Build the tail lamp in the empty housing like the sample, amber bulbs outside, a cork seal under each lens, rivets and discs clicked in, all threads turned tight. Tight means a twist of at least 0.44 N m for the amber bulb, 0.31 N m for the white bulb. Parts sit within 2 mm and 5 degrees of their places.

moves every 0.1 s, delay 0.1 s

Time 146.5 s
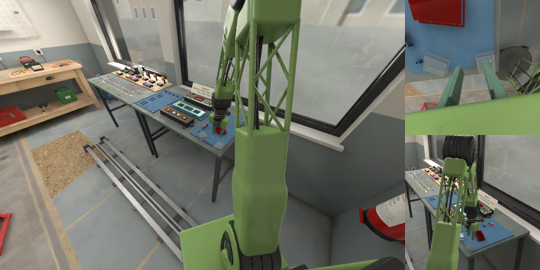C542 R524645410499600500585501447041e531482351 E484542

hold
hold
hold
R499500501500499500519
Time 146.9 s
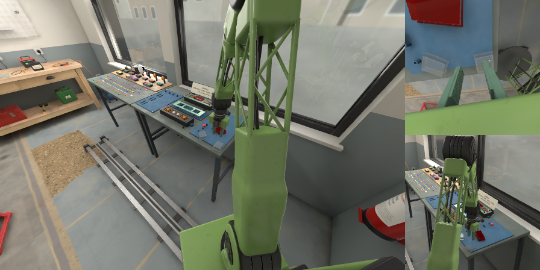C542 R524645410499600500585500447041e531482351 E484542

R492501505500491500500
R482502511500481500500
R471504519500470500500
R463505524500461500500
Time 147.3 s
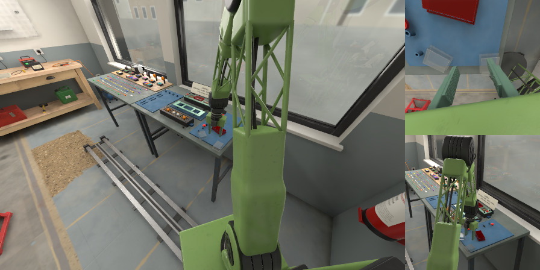C542 R517646414500600500596500471060e527484354 E484542

R461505525500459500500
R464504523500463500500
R474503517501473500500
R483502510501483500500
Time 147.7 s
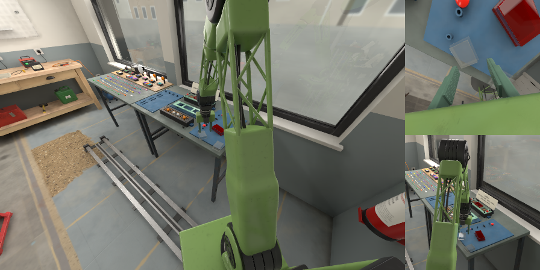C542 R504647423500600499598500520060e519488360 E484542

R493501505500492500500
R498501502
R500500500
hold
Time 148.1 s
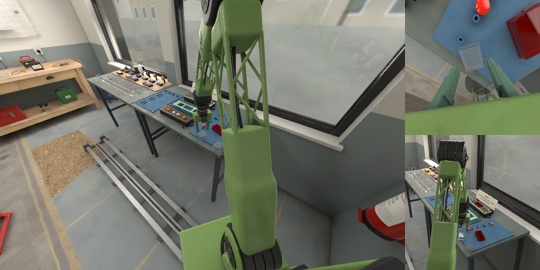C542 R501648425500600500595500530060e517489362 E484542

R500502500
R500509500
R500516501
R499521501
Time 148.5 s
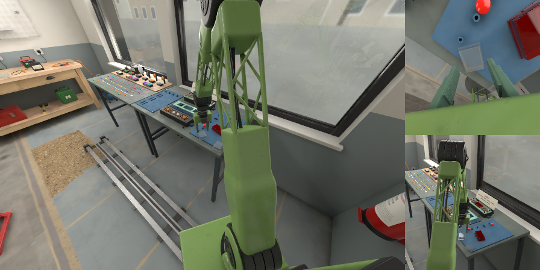C542 R501651425500600500595500530060e516491364 E484542

R499521501501500501500
R500517501
R500511501
R500506500
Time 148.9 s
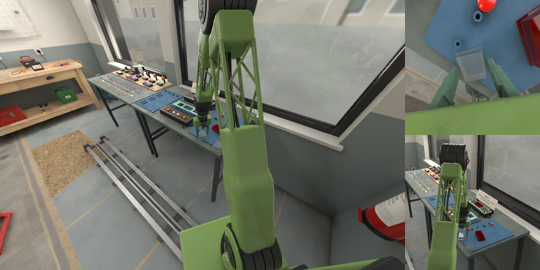C542 R500659425499600500595500530060e515495370 E484542

hold
hold
R500500500500500500479
hold
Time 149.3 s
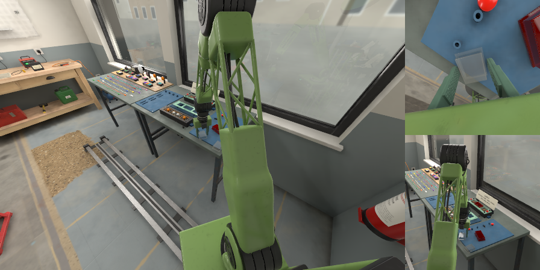C542 R501659425499600500595500530060e515495370 E484542

hold
hold
hold
hold
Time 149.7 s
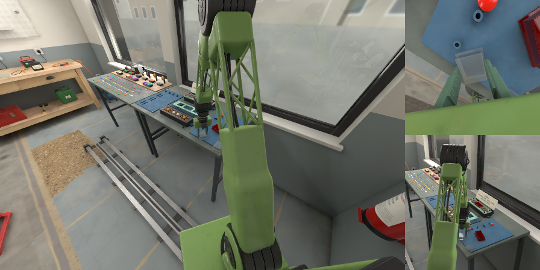C542 R501659425499600500595500530046e515495370 E484542

hold
R500500500500500500490
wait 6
R499499501
hold
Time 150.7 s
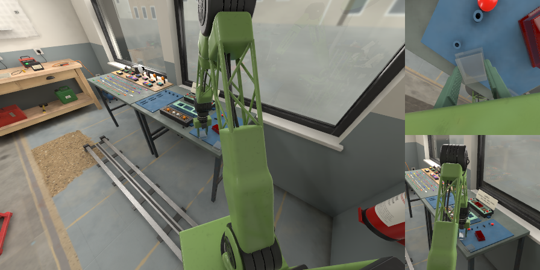C542 R500659426499600500595500530046e515495370 E484542

hold
hold
R500490500
R499479502500499500500
R491473512500495500500
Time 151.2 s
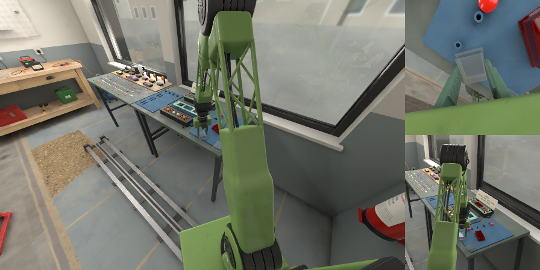C542 R500656426499600500595500530046e515493367 E484542

R480476525499491501500
R471484536499487502500
R466490543500484504500
R462494546500482504500
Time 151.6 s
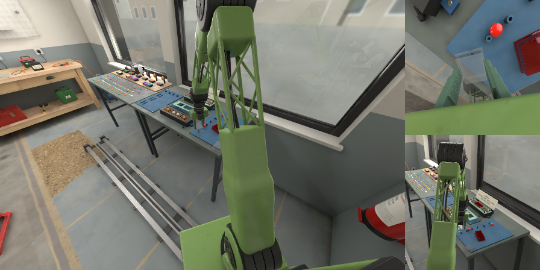C542 R493648435498600499591502542046e513493367 E484542

R462494546500482504500
R462494547501482505500
R463495546501483506500
R465495542501484505500
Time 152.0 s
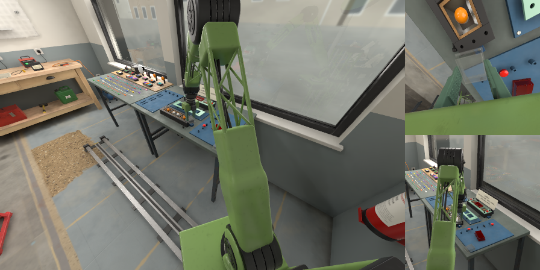C542 R475644457492600498574508567046e505504379 E484542

R470497537501486505500
R481504523501491504500
R493511510501496502500
R499508502
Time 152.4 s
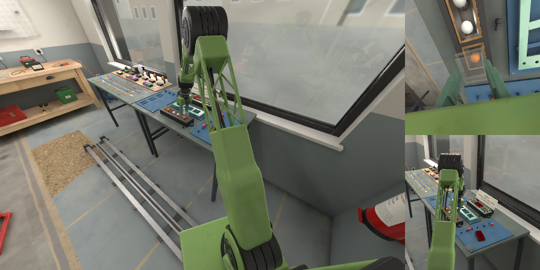C542 R464644470487599496561511578046e502511385 E484542

hold
hold
hold
R500501500
R500503500
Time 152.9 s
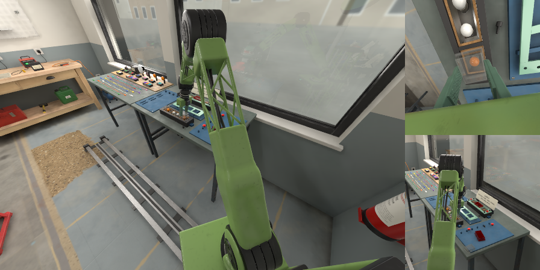C542 R464646470486599497561511579046e501512386 E484542

R500505500
R500505500
R500505499
R500506499
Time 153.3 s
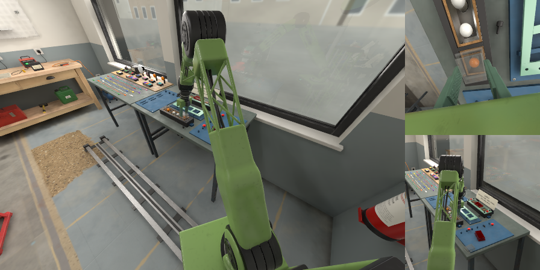C542 R464648471486599497561511579046e501513387 E484542

R501505500
R502503501
R503501500501500500500
R502501500501500498500
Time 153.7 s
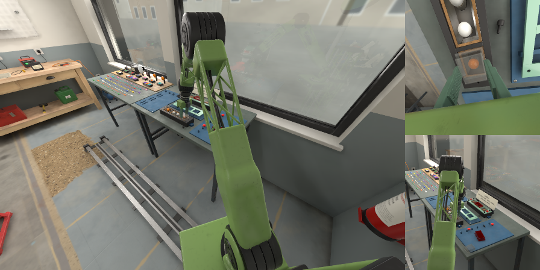C542 R464650470486599497561511579046e501513388 E484542

R501501500501500496500
R501502500501500494500
R501503500502501493500
R500503500502500493500
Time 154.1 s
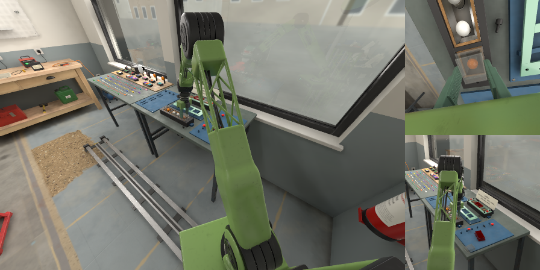C542 R465651471491600498561507579046e499513388 E484542

R500503500501500494500
R499502500
R499501500500500499510
R499500500500500500507
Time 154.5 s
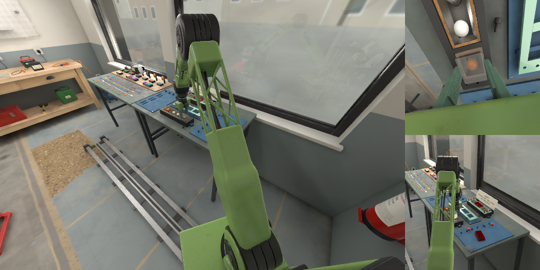C542 R465652471499600500562500578046e496514387 E484542

hold
hold
hold
hold
R501487500
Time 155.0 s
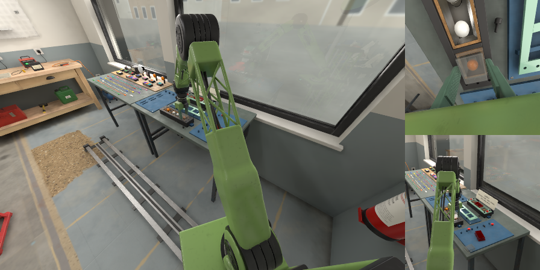C542 R464652471499600500562500578053e496514387 E484542

R504475498
R522476489500502500500
R541487481499503499506
R555496476499504499500
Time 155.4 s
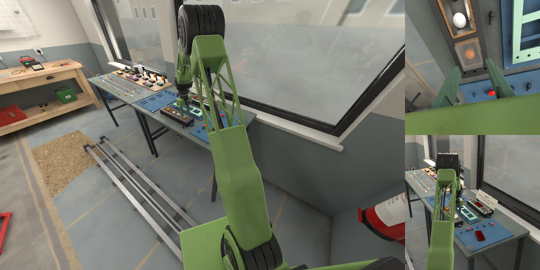C542 R474644466500600500564500577053e502507381 E484542

R558502473499505500500
R561505472499506500500
R561505471499506499500
R561505472500506499500
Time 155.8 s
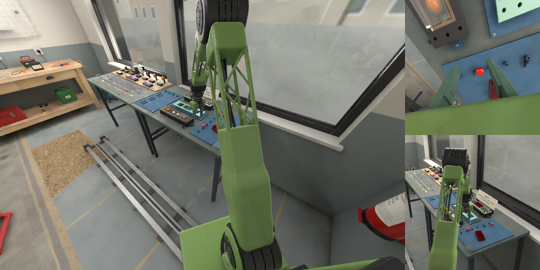C542 R499645454500600499570501571059e517499376 E484542

R561506473500507500500
R558505473500507500500
R552504476500507499500
R539503482500505499500
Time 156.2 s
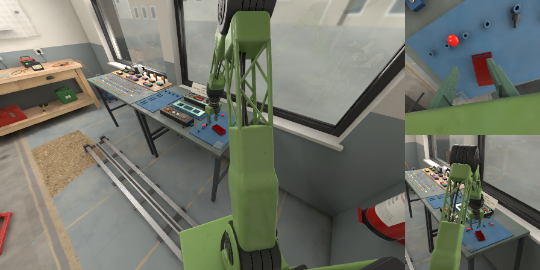C542 R521647444500600500576500565059e528495372 E484542

R525503489500503500500
R512501495
hold
hold
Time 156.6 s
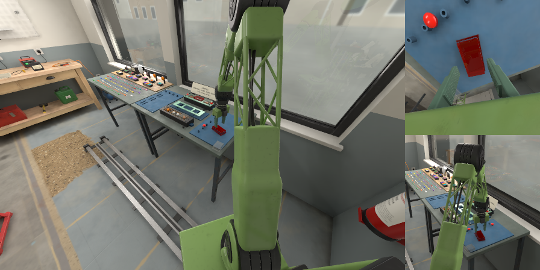C542 R531648440500600500579500562059e535493369 E484542

hold
R499507500
R499514500
R499520501
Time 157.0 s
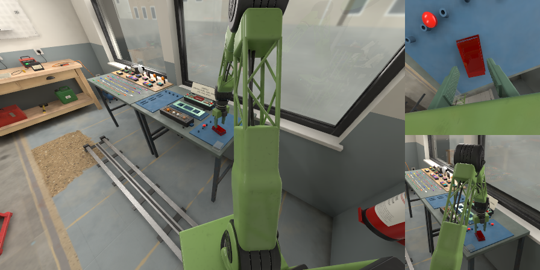C542 R531651440500600500579500562059e534494371 E484542

R500521501
R500518501
R500512501
R500507500
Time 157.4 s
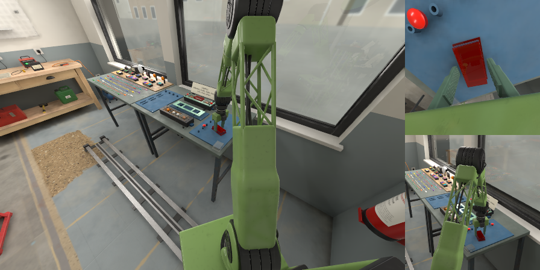C542 R531658440500600500579500562059e534498376 E484542

R500505500
hold
hold
R500500500500500500479
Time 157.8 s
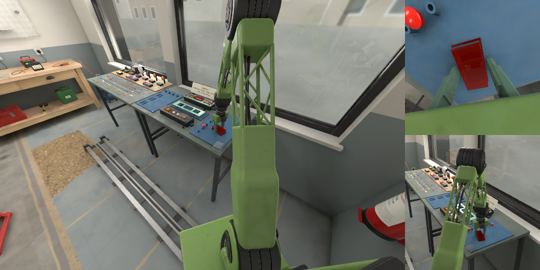C542 R531659440500600500579500562059e534499378 E484542

hold
hold
hold
hold
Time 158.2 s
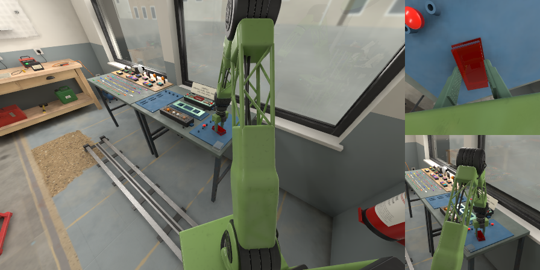C542 R531659440500600500579500562047e534499378 E484542

hold
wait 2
R500493500
R500486500
R500479500
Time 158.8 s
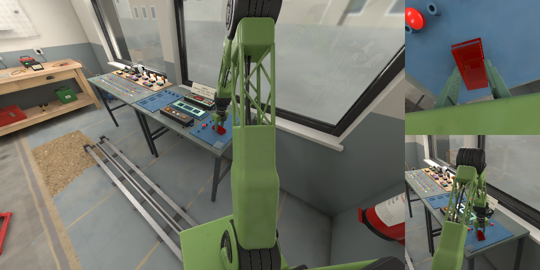C542 R531657440500600500579500562046e534498377 E484542

R497476501
R485472507500499500500
R471472515499497500500
R458482522498496501500
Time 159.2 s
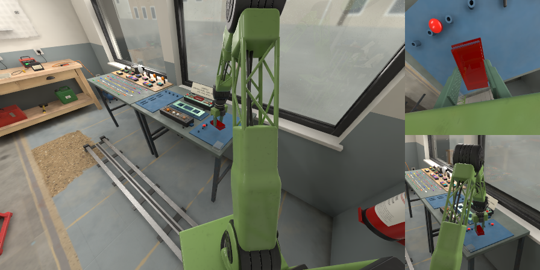C542 R524645444500600500577500563046e531493370 E484542

R450492527498495502500
R445497529499495502500
R445498529499495502500
R445497529499495502500
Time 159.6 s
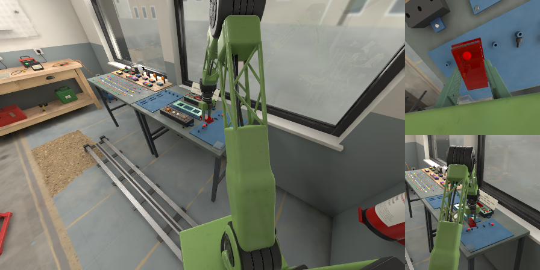C542 R505642454498600497573503568046e522497374 E484542

R445497530499495503500
R444496529500496503500
R445497529500496503500
R445498529500496503500
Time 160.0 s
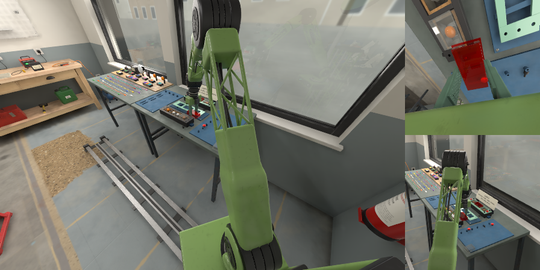C542 R481641466495600495568507573046e510505381 E484542

R445497529500496503500
R445496529501497503500
R447498528501497503500
R456505523501497503500
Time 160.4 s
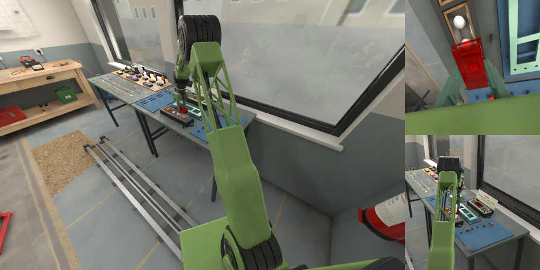C542 R457639479492600495564509577046e498515389 E484542

R467513517501498503500
R483515509500499502500
R495512503
R501508501
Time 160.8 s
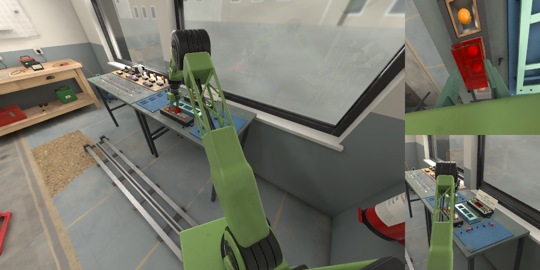C542 R445645485489599495561511578046e490525395 E484542

R501506500
R500503500
hold
hold
hold
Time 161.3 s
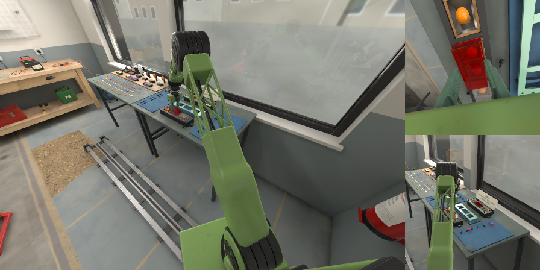C542 R445646485489599495561511578046e490526396 E484542

R500501500
R500504500
R500505500
R500506500
R500505500500499499500
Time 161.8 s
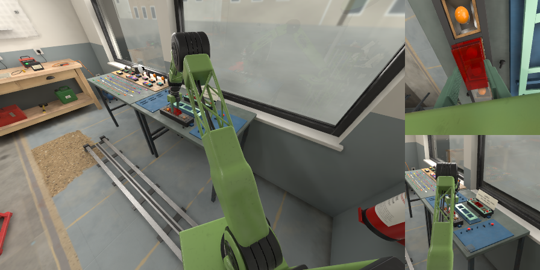C542 R445648485489599495561511578046e489526396 E484542

R500506500
R501504500500500500500
R503502501
R503501500501500499500
